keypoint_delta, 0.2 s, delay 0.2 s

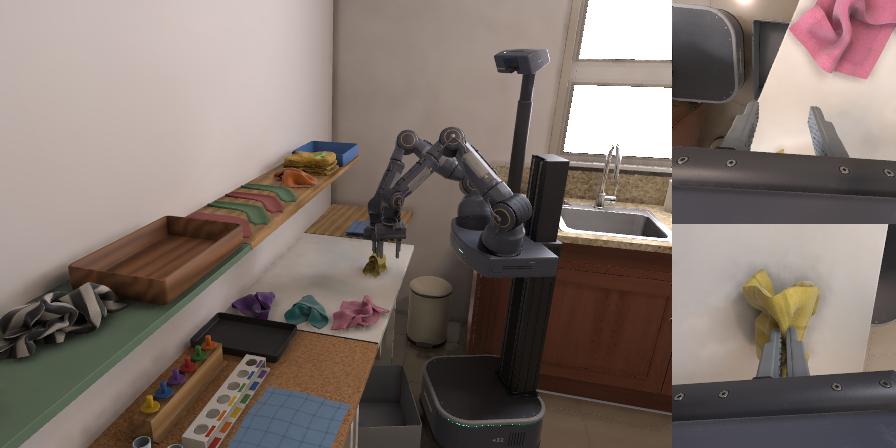R 192 850 2035, 1 100 0, 96 -1 -28, 4. L 214 728 1738, 0 100 0, -100 0 -7, 51. Base. Camera 1670, 0 33 94, 100 -1 0

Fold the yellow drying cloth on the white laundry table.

R500496500495501501504501498 L500500500499499504499500505 B500500500
